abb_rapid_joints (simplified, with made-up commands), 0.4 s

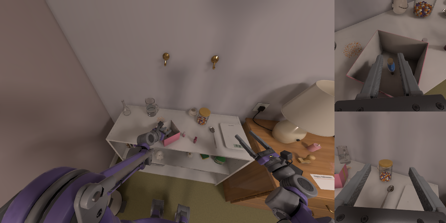R joints 46 4 134 94 74 88, 410 -322 246, 89 46 -7, 46 -89 -5, 80. L joints -1 6 137 34 35 136, 477 92 92, 74 -33 -59, -41 -91 0, 30. Torso joints 266. Camera 39 14 743, 68 12 -72, 18 -98 0
T_ROB_R: MoveAbsJ [46.5,3.9,133.7,94.0,74.0,87.5], v10, fine, tool0;
T_ROB_R: g_MoveTo 80.0;
T_ROB_L: MoveAbsJ [-0.8,5.5,137.3,34.5,34.6,136.2], v10, fine, tool0;
T_ROB_L: g_MoveTo 29.8;
Set_torso [266.1];

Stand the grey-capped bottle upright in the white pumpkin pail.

T_ROB_L: MoveAbsJ [-3.2,1.5,126.5,31.5,39.9,135.0], v150, fine, tool0;
T_ROB_L: g_MoveTo 34.8;
